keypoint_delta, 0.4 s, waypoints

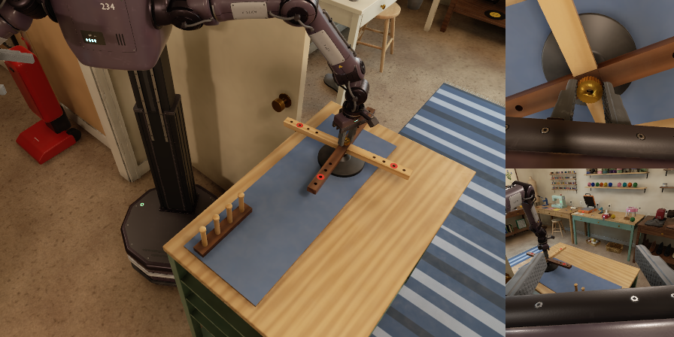R -499 495 713, 99 7 -9, -9 -5 -99, 110. L 322 977 1010, 0 100 0, -86 0 -50, 30. Base. Camera 1087, 0 74 67, 100 0 0

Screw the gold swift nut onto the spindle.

R500500500500500500500500500 L500502501525500534474500466 B500500500
